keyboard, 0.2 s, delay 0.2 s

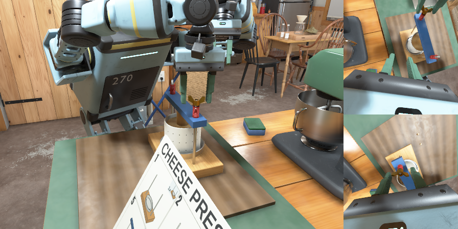R 60 236 607, -2 100 1, -99 -2 -11, 52. L 150 188 797, -6 86 -50, -99 1 14, 34. Base. Camera 476, 0 42 91, 100 0 0

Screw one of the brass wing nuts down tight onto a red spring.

R> f1 q23
